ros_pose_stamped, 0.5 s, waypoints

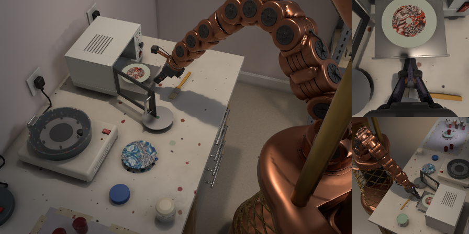R 655 322 51, 41 40 -82, 70 -71 0, 0. Camera -384 721 1090, 60 -27 -75, -43 -90 -1
pose: {position: {x: 0.6549, y: 0.3221, z: 0.0511}, orientation: {x: -0.882, y: -0.364, z: -0.277, w: 0.114}}
gripper: {position: 0.0000}

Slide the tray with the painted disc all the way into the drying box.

pose: {position: {x: 0.7180, y: 0.3837, z: 0.0506}, orientation: {x: -0.882, y: -0.363, z: -0.279, w: 0.113}}
gripper: {position: 0.0004}
